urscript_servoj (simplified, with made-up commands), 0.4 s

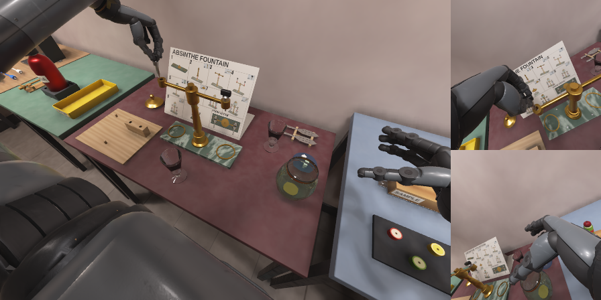R joints -8 69 9 138 -108 30 -101, 448 -95 330, 22 91 -34, 97 -21 7, 96, tips 17 -13 122, 29 106 123, 6 107 125, -18 107 121. L joints -33 94 51 100 103 -70 11, 488 531 354, 2 -18 -98, -100 -6 0, 5, tips 16 -36 122, 24 -58 124, 6 -58 124, -13 -42 57. Torso joints 571. Camera 115 40 600, 53 33 -78, 53 -85 0
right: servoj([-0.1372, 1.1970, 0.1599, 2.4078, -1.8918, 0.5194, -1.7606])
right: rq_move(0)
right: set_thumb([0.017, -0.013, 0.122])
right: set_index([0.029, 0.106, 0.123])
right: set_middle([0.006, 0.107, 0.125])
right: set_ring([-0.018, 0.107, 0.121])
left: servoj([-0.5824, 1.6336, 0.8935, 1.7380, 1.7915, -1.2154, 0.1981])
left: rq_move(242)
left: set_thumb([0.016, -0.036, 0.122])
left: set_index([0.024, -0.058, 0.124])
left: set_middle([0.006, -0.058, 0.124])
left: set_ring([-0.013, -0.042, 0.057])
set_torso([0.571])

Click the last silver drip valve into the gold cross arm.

right: servoj([-0.1385, 1.1973, 0.1605, 2.4073, -1.8901, 0.5182, -1.7624])
left: servoj([-0.5811, 1.5970, 0.8870, 1.7598, 1.7869, -1.1793, 0.1830])
left: rq_move(255)
left: set_thumb([0.025, -0.080, 0.094])
left: set_index([0.022, -0.032, 0.111])
left: set_middle([0.006, -0.035, 0.110])
left: set_ring([-0.013, -0.041, 0.057])
